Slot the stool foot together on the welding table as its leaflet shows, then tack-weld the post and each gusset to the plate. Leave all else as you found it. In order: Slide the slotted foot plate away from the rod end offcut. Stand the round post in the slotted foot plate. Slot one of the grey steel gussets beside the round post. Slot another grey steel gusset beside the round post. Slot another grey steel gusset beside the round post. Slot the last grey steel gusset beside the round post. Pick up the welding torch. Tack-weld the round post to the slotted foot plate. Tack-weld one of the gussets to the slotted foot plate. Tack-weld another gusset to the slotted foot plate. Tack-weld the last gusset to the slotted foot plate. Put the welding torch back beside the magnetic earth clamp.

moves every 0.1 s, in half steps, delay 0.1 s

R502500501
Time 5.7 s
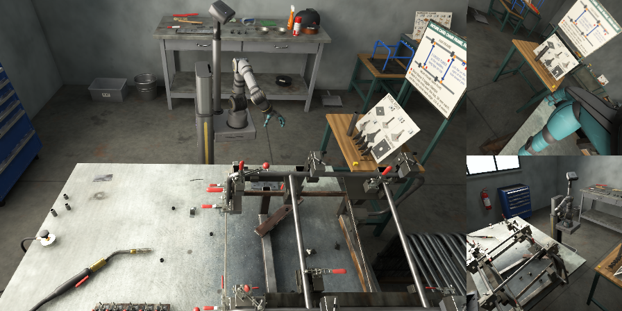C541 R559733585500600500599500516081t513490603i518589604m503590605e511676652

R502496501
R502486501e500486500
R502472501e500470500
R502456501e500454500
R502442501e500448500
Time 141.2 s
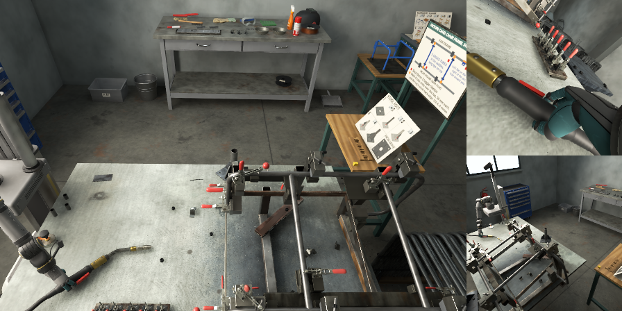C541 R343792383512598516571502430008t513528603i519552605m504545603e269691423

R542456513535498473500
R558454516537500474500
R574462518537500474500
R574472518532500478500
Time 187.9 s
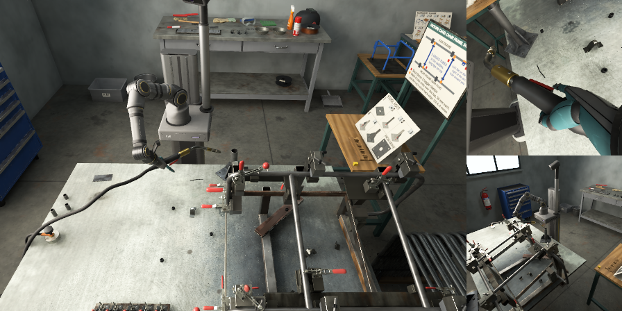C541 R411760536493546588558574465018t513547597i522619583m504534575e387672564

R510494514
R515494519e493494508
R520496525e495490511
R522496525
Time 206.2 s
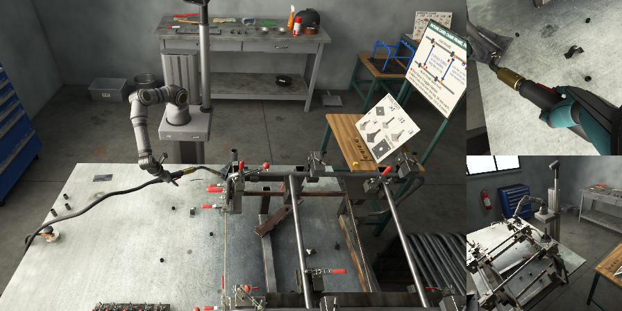C541 R420774523503558582550570449008t516552594i521612590m505533574e389681558

Ri499500500
hold
hold
hold
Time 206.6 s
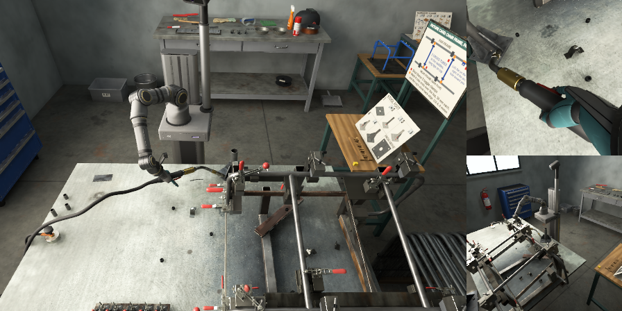C541 R420774523503558582550570449008t515552594i521613590m505533574e389681558

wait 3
Rt500513491i501507493
Rt499513491i502506494
Rt498513490i502505494
Ri502504494
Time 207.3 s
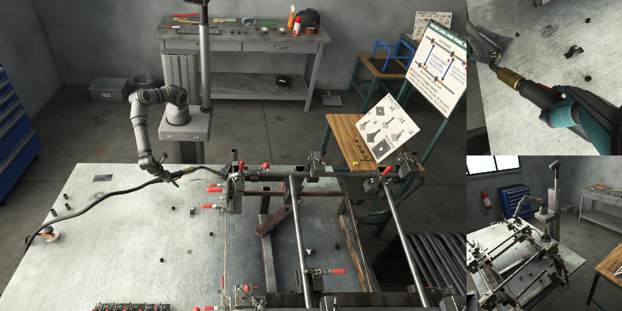C541 R420774523503558582550570449011t515552594i521618585m505533574e389681558

Rt497514490i500503497
Rt496514489i499504495
hold
hold
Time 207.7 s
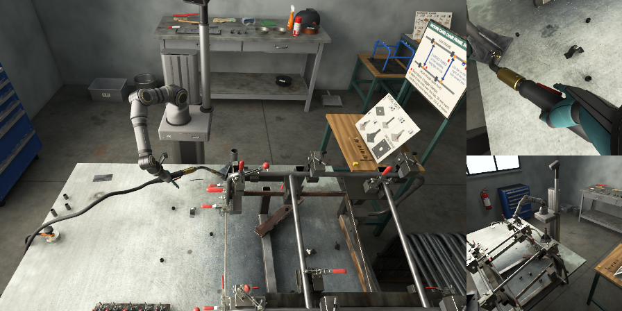C541 R420774523503558582550570449013t515552594i522621581m505533574e389681558

hold
Rt500513491i499491510
Ri499493508
Rt499513490i498493507
Ri498492507
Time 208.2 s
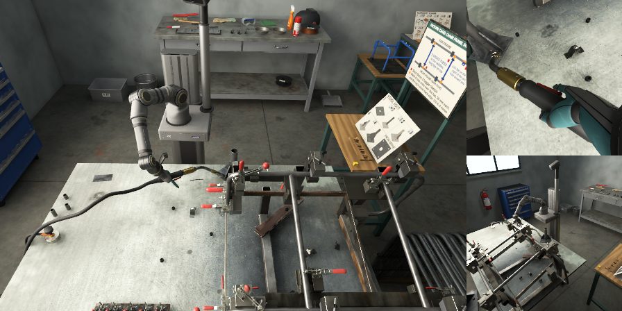C541 R420774523503558582550570449010t516552594i521617586m505533574e389681558

hold
Rt498513490i499495505
Ri499494505
Rt497513490
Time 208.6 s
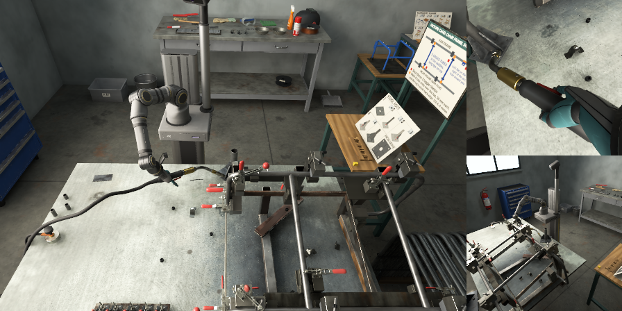C541 R420774523503558582550570449007t515552594i519610592m505533574e389681558

hold
hold
hold
hold
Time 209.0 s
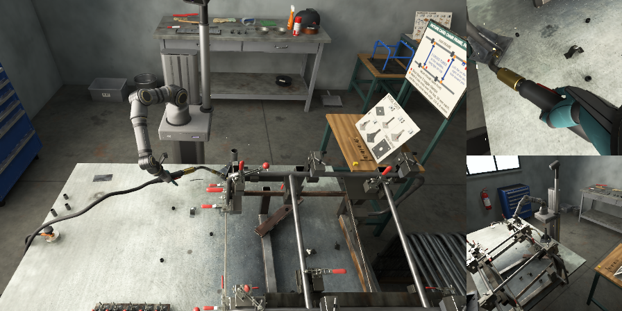C541 R420774523503558582550570449006t515552594i519607595m505533574e389681558

hold
hold
hold
hold
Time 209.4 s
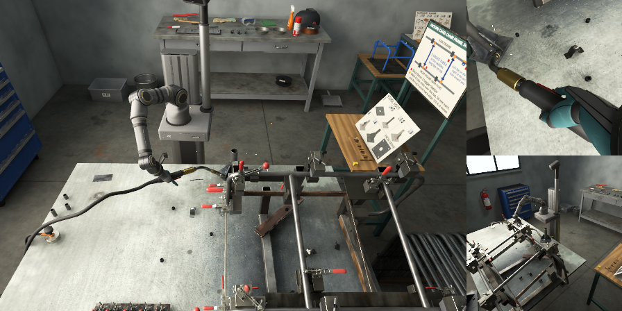C541 R420774523503558582550570449006t515552594i519607595m505533574e389681558

hold
hold
hold
hold
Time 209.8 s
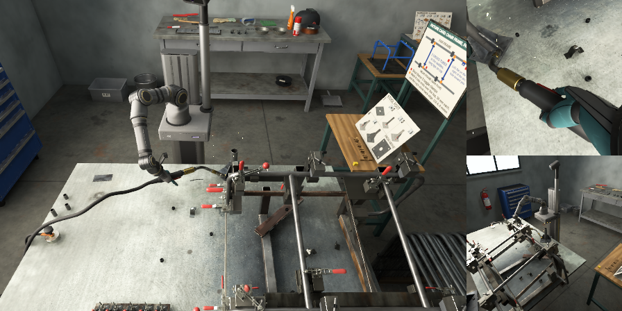C541 R420774523503558582550570449006t515552594i519607595m505533574e389681558

hold
hold
hold
Rt500512491i502507494
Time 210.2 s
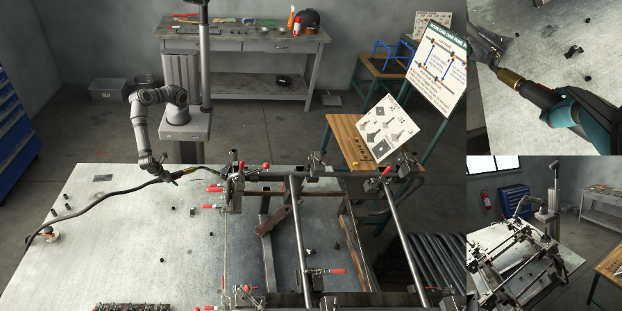C541 R420774523503558582550570449006t515552594i519607595m505533574e389681558

Ri502506496
Ri503506495
Rt498513491i502505495
Ri502505495
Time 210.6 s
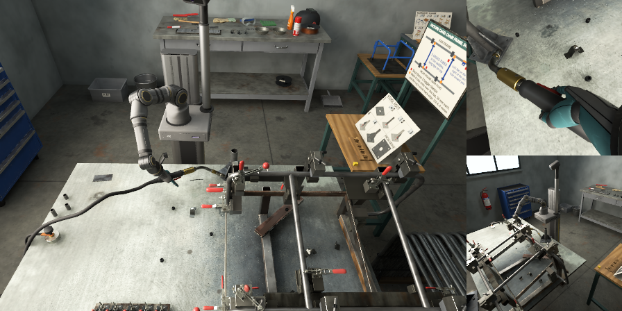C541 R420774523503558582550570449009t516552594i521613590m505533574e389681558

Rt498513490i500505494
Rt497513490i499505494
hold
hold
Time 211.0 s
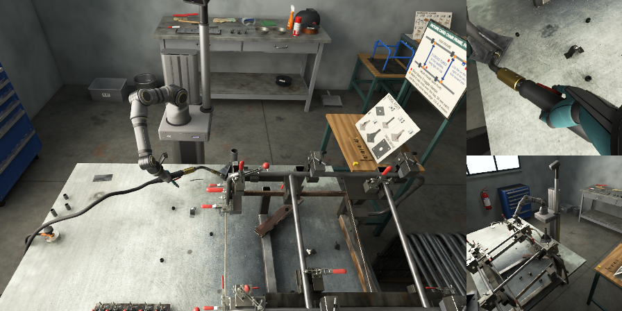C541 R420774523503558582550570449011t515552594i522618585m505533574e389681558

R501494509502502494500t500512491i500505494
R502492513503500490500t499512491i499505494
R504488522503498490500i500505494
R505488533502496494500t497512491i500499500
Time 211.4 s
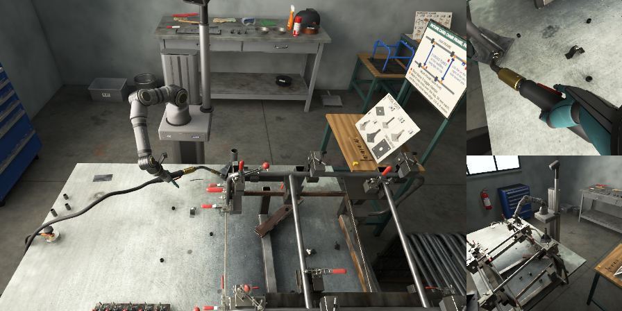C541 R420774524504557582552569450012t516552593i521621581m506533574e389682558

R505490539501496496500i500497503
R506492544501496498500t496512491i500497504
R506494544
R506496544
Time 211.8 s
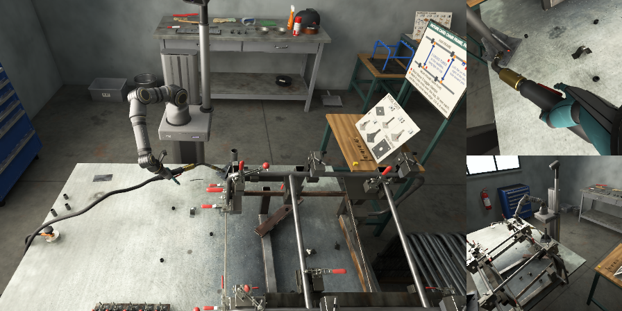C541 R420773528502555583555569453012t515553593i521620582m506533574e388680559

R505498537
R506498529
R506498521
hold
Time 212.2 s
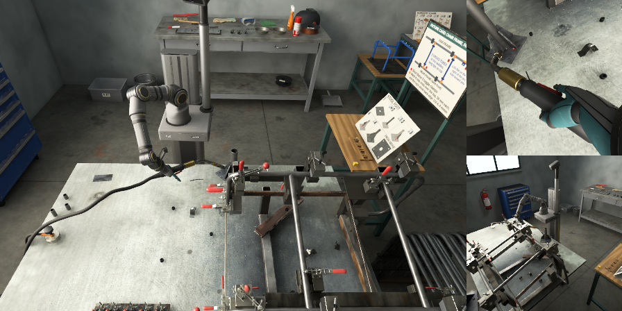C541 R420773533502555584556569453012t515552593i521620583m505533574e386677561

hold
hold
R508502515498500499500
R509506519496500501500
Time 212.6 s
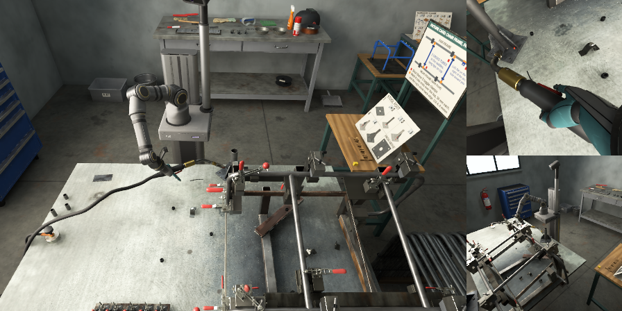C541 R420773534502555584556569454012t515552593i521620583m505533574e386677562

R510510522
R510510522495500503500
R509508519
R508506515
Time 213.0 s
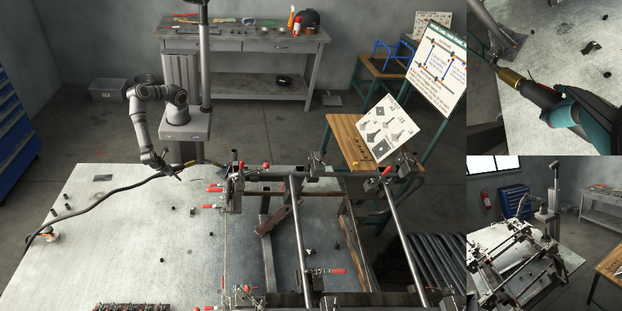C541 R421775536501556583555569453012t515552593i521620583m505533574e386677562

R507502511497500503500
R505500510496500505500
R505498510496500507500
R505496510494502506500
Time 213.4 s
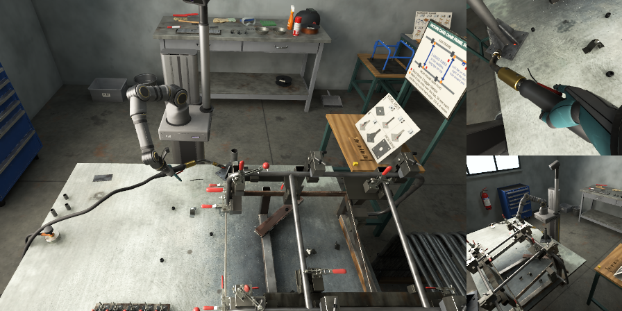C541 R421776536499556583554570453012t515552593i521620583m505533574e387677561

hold
hold
R506498508497500503500
hold
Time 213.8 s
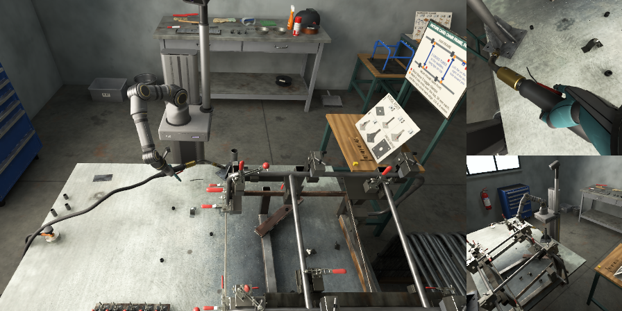C541 R421776536499557582553570452012t515552593i521620583m505533574e388676562

hold
R507496511
hold
hold
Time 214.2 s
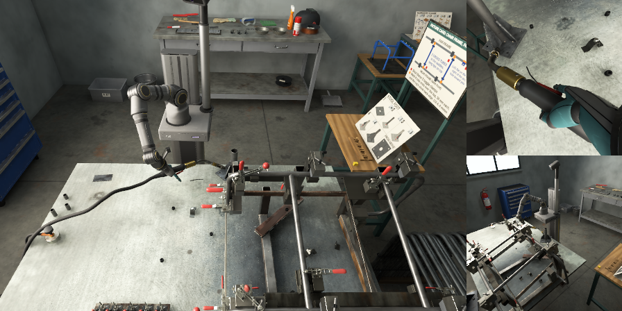C541 R421776536498557582552571452012t515552593i521620583m505533574e388676561

hold
Rt500511492i501496504
Ri499489510
Ri498492508
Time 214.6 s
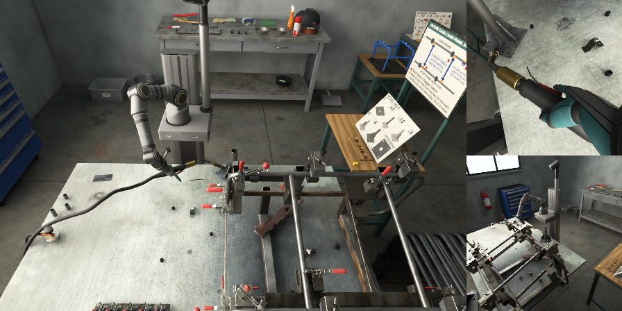C541 R421776536498557582552571452011t516552593i521618585m505533574e388676561

Rt499511492i498493506
Rt498511492i498494505
hold
Rt497512491i498495504
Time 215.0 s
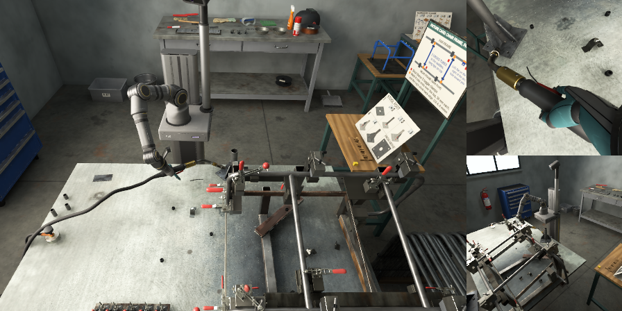C541 R421776536498557582552571452007t515552593i519610593m505533574e388676561

Ri499497502
Rt496512491
hold
hold
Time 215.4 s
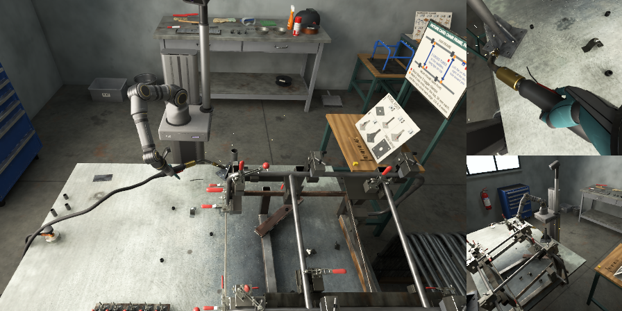C541 R421776536498557582552570452005t515552593i518606595m505533574e388676562

hold
hold
hold
Rt500511492i500499501
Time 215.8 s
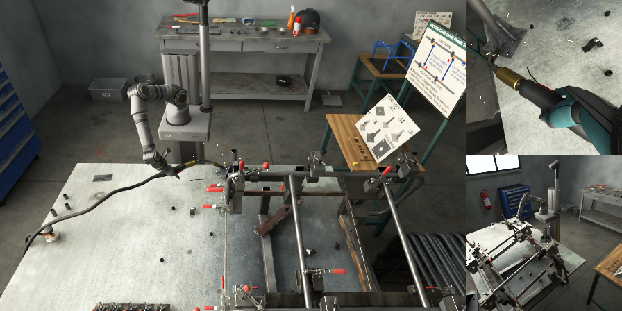C541 R421776536498557582552571452005t516552593i518605596m505533574e388676561

Rt499511492
hold
Rt498511492
hold
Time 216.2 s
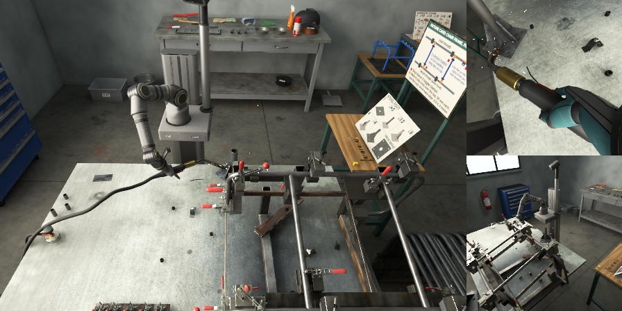C541 R421776536498557582552571452005t516552593i519605596m505533574e388676561

Rt497511492
hold
hold
hold
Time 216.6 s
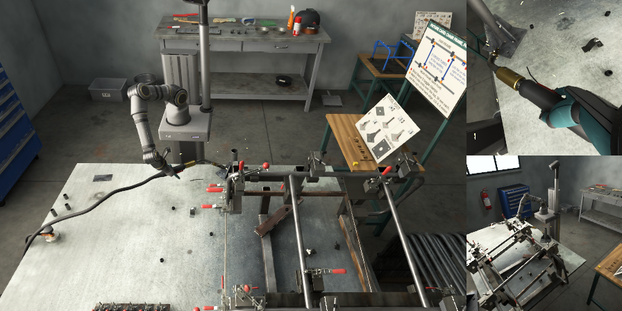C541 R421776536498557582552571452005t515552593i519605596m505533574e388676561

hold
hold
hold
hold
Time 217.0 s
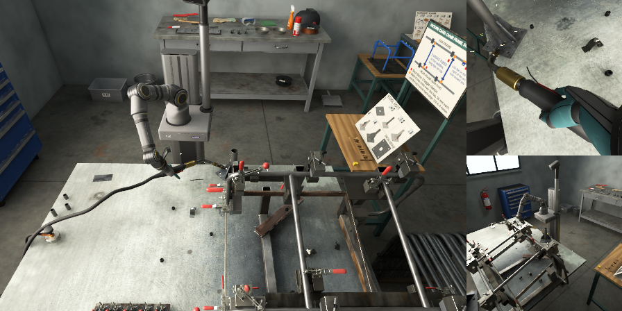C541 R421776536498557582552571452005t516552593i519605596m505533574e388676561

hold
hold
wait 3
Rt499511493i501508494
Ri502506496
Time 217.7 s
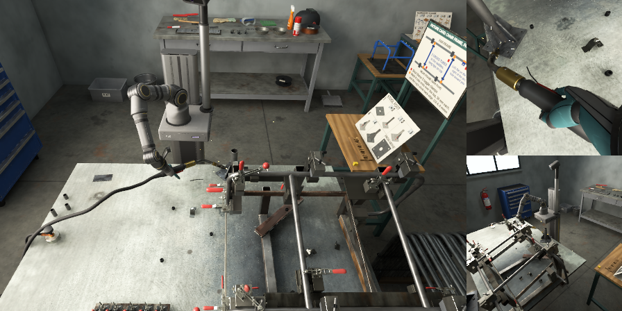C541 R421776536498557582552571452005t516552593i519606596m505533574e388676561

Rt498511492i503506495
Rt497511492i504505495
Rt496512491i503505495
R506496508i501506494
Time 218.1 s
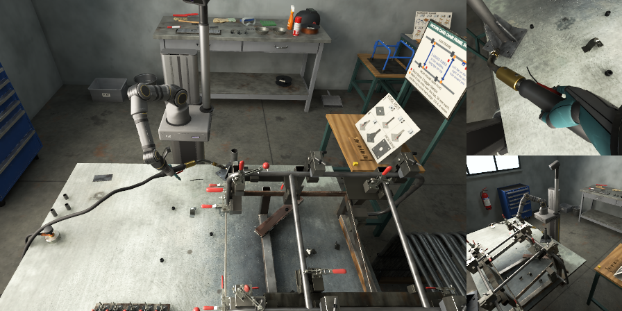C541 R421776536498557582552571452009t515552594i522613589m505533574e388676561

Rt495512491i499508491
hold
hold
R506492508499500496500
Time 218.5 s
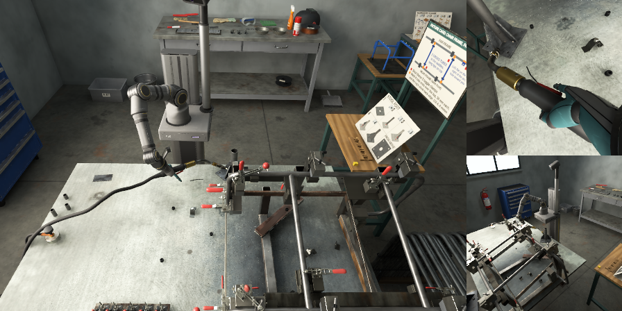C541 R421776536498557582552571452013t515552594i522622580m505533574e388676561

R501484509503500490500t500511492i499497503
R489470507505502491500
R476458503504502495500
R464452493504504501500
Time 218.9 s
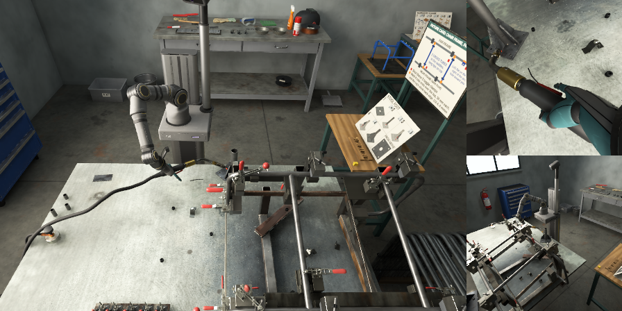C541 R420774536500555583555570454012t516552593i521620582m505533574e387676562

R459454483t498511492
R455458476503504503500t498511492
R453462469t497511492
R460468461504506501500t496511492
